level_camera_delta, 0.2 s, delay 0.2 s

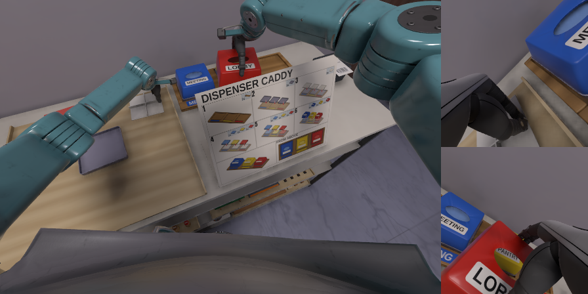R 60 375 558, 0 100 1, -10 -1 100, 96, tips 16 -22 117, 21 115 119, 4 115 121. L -255 537 551, -1 100 -1, 35 -1 -94, 0, tips 16 -36 125, 17 -50 125, 6 -44 67. Base. Camera 566, 0 86 51, 100 0 0

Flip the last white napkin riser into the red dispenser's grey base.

R500499500500500500500t499503501i499494503m501495501 L479428493494500518501t501491497i501503498m500500496 B500500500
